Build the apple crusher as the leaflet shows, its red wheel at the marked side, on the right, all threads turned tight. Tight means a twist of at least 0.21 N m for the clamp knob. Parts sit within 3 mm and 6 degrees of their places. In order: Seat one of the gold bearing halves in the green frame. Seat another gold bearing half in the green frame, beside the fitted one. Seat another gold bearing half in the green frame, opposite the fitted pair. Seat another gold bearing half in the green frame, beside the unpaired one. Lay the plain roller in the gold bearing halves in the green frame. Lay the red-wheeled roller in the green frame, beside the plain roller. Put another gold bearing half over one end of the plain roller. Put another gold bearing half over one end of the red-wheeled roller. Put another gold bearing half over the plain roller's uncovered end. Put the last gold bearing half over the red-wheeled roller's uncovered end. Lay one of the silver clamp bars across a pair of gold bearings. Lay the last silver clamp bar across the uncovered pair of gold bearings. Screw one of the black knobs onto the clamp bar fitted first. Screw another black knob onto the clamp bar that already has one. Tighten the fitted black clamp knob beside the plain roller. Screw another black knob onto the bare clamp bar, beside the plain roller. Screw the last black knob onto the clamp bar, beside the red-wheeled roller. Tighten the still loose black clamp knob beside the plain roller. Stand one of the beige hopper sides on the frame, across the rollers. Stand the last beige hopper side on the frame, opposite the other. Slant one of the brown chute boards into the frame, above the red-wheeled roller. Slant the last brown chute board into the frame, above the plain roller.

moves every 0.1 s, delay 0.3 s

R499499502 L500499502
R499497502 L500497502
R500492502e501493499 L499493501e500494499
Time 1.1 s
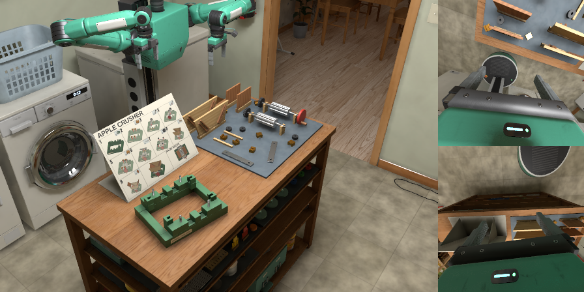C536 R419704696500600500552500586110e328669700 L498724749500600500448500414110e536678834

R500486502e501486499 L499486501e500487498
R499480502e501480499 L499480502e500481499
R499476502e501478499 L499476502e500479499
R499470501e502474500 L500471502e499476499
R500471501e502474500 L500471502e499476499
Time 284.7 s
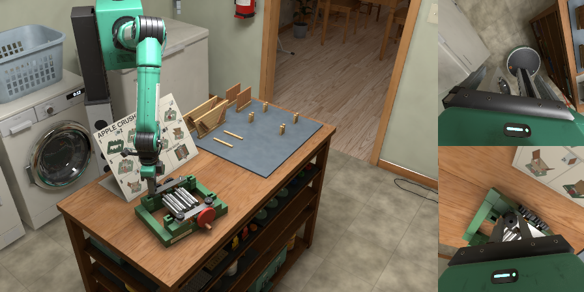C536 R438763545501600500516500599038e441630595 L443683824500600500521500402110e394654899

hold
hold
hold
hold
hold
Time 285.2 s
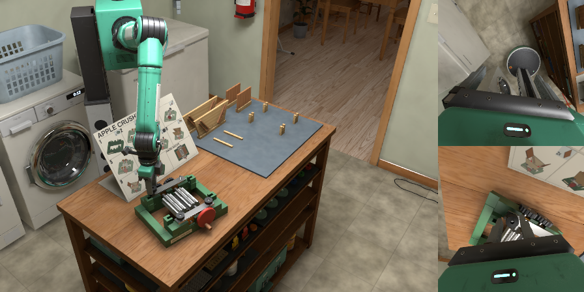C536 R438763545500600500518500598038e442630595 L443683824500600500521500402110e394654899

hold
R499499501500476499500
R499499501500451499500
R499499501500441499500
R499499501500440500500
R499499501500440500500
R499499501500440499500
R499499501500441499500
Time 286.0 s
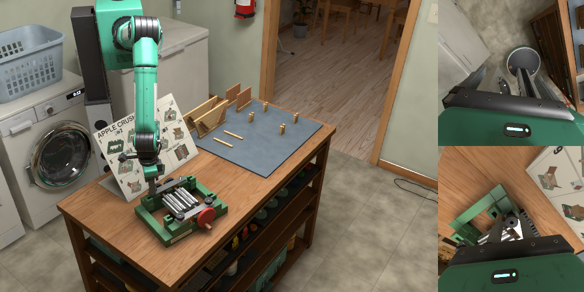C536 R438763545501600501454500589038e434629592 L443683824500600500521500402110e394654899

R499499501500440499500e476500494
R499498501500440499500
R499498501500440499500
R499499501500441499500
R499499501500441499500
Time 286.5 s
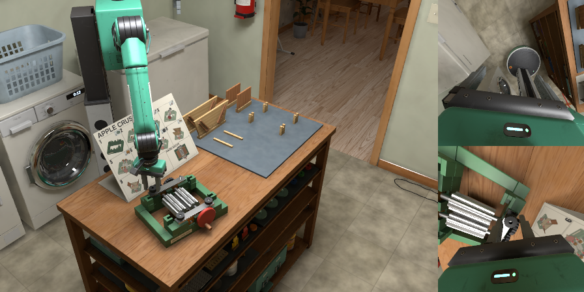C536 R438763545500600501400500500038e422628589 L443683824500600500521500402110e394654899

R500499501500441499500
R499498501499440499500
R499499501500440499500
R499499501500441499500
R499499501500441499500
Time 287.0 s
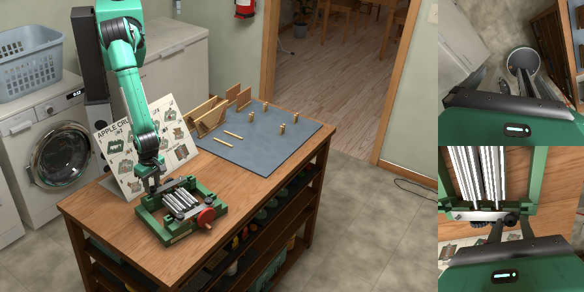C536 R438763545500600501454501411038e411630587 L443683824500600500521500402110e394654899

R499499501500441499500
R499499501500441499500
R499499500500440499500
R499498500500440499500
R499498501499441499500
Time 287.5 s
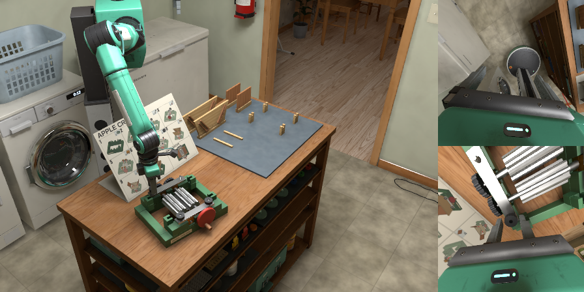C536 R438763545500600501557500417038e400634585 L443683824500600500521500402110e394654899

R499499501499440499500
R499499501500440500500
R499499501500440500500
R499499501500444499480
R499499501500465499500
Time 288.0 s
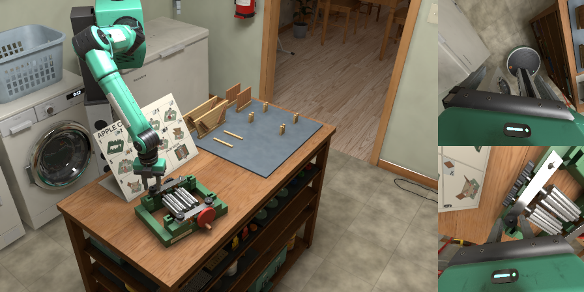C536 R438763545501600500599499512038e390639584 L443683824500600500521500402110e394654899

R499498500500487500500
hold
R500498500500504500500
R499498500499524500500e503497500
R499498500499546500500
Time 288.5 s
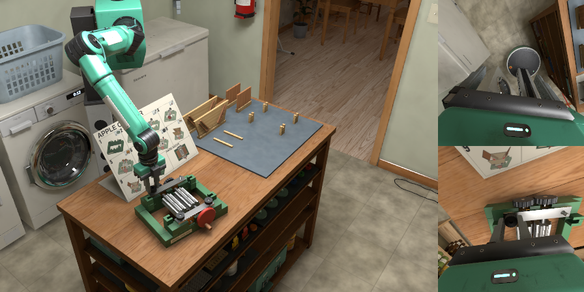C536 R438763545500600501572499569029e386642584 L443683824500600500521500402110e394654899

R499498500500558500500
R499499500500560501500
R499499500500561501500
R499499500500560501500
R498499500500559501500
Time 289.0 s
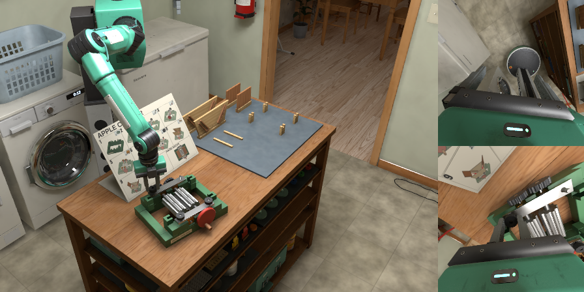C536 R438763545500600501599499511029e392638584 L443683824500600500521500402110e394654899

R498499500500561501500
R498499500500560501500
R498499501500560501500
R498499501500560502500
R498499501501561502500
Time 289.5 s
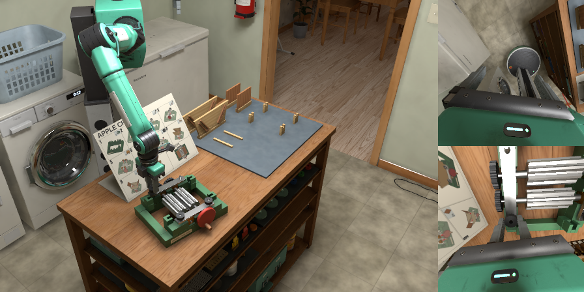C536 R438763545501600501555500417029e402633586 L443683824500600500521500402110e394654899

R498499501501560501500
R498499501500559501500
R497499501500560501500
R497499501500560501500
R497499501500560501500
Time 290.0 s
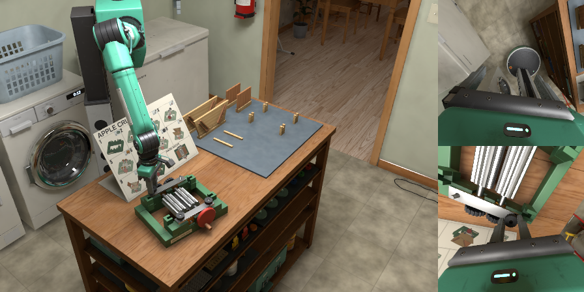C536 R438764545501600501452501412028e413629587 L443683824500600500521500402110e394654899

R497499501501560501500
R497499501501560501500
R497499501500559502500
R497499501500560502500
R497499501500560501500e520501506
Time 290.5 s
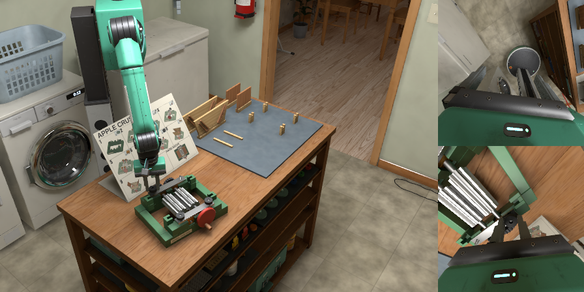C536 R439764545501600501400501502028e424628590 L443683824500600500522500402110e394654899

R497499501501560501500
R497499500501560501500
R497499500501560502500
R497499500500555502510
R497499500500536501509
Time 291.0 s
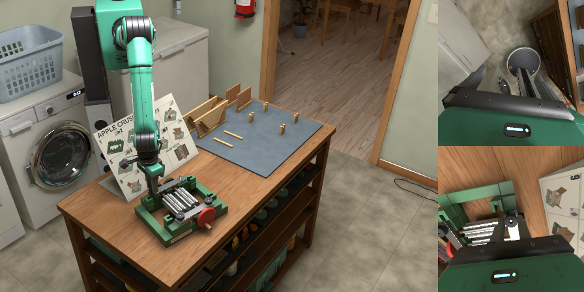C536 R439764545501600500455500589028e434629593 L443683824500600500521500402110e394654899

hold
hold
hold
R499498501500500500500
hold
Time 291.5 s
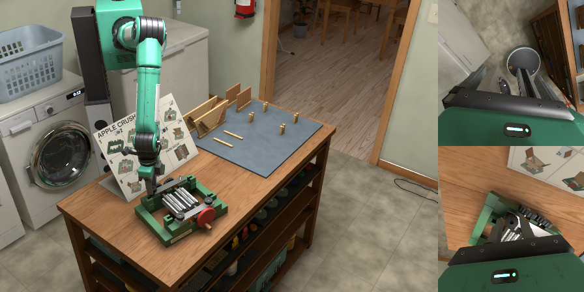C536 R438764545501600500518500598037e440630594 L443683824500600500521500402110e394654899

hold
hold
R499499501500476500500
R499499501500452500500
R499499501500440499500
